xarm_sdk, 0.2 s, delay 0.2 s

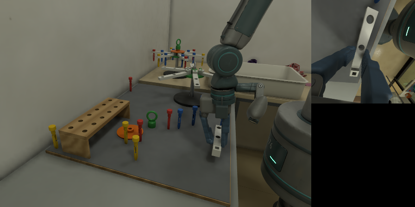R 369 112 60, -13 2 -99, -98 15 13, 21. Base. Camera 485 648 409, 15 -90 -41, -98 -18 3
arm.set_servo_cartesian([369.0, 112.2, 59.6, 172.3, 0.0, -98.5])
arm.set_gripper_position(197)
base.move(0.0, 0.0, 0.0)

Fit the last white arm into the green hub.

arm.set_servo_cartesian([371.3, 50.5, 138.7, 171.9, -0.3, -105.1])
arm.set_gripper_position(82)
